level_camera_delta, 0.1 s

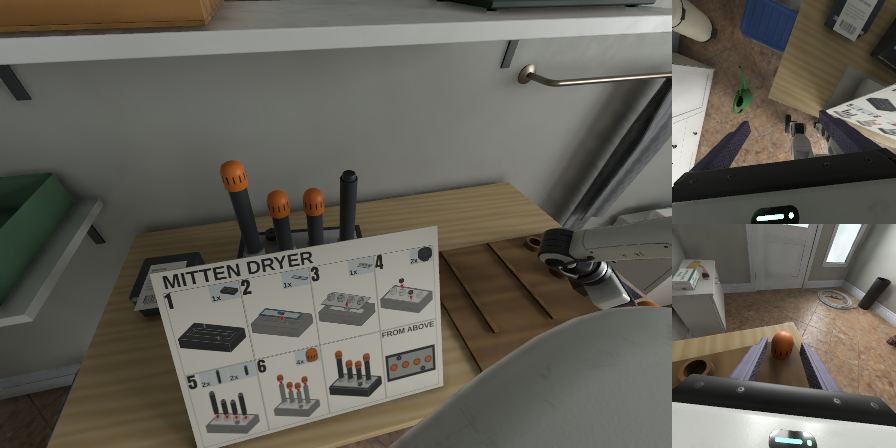R 633 528 321, 83 53 -18, -21 0 -98, 60. L -385 294 42, 0 100 0, 73 0 69, 128. Base. Head -32 42. Camera 570, 0 67 74, 100 0 0

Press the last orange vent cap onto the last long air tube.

R513508497500500500500 B500500500
